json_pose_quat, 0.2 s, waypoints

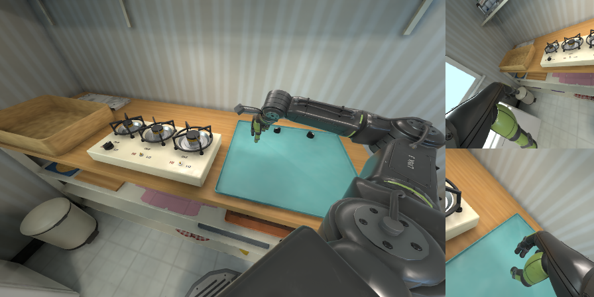R 438 -419 970, 0 0 -100, 83 -55 0, 27, tips 15 26 124, 23 68 125, 6 68 125, -10 40 66, -21 39 59. L 303 387 1289, 0 0 -100, -100 0 0, 96, tips 15 12 123, 21 -106 124, 4 -106 125, -13 -107 122, -28 -104 102. Base. Head -32 43. Camera 91 -44 1360, 62 -38 -68, -52 -85 0
{"right": {"position": [0.438, -0.419, 0.970], "rotation": [0.003, -0.882, -0.472, 0.000], "gripper": 0.027, "thumb": [0.015, 0.026, 0.124], "index": [0.023, 0.068, 0.125], "middle": [0.006, 0.068, 0.125], "ring": [-0.010, 0.040, 0.066], "little": [-0.021, 0.039, 0.059]}, "left": {"position": [0.303, 0.387, 1.289], "rotation": [0.000, 0.707, -0.707, 0.000], "gripper": 0.096, "thumb": [0.015, 0.012, 0.123], "index": [0.021, -0.106, 0.124], "middle": [0.004, -0.106, 0.125], "ring": [-0.013, -0.107, 0.122], "little": [-0.028, -0.104, 0.102]}, "base": [0.000, 0.000, 0.000], "head": [-0.550, 0.750]}

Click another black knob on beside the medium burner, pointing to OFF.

{"right": {"position": [0.433, -0.479, 0.963], "rotation": [-0.001, -0.926, -0.378, 0.002], "gripper": 0.026}}
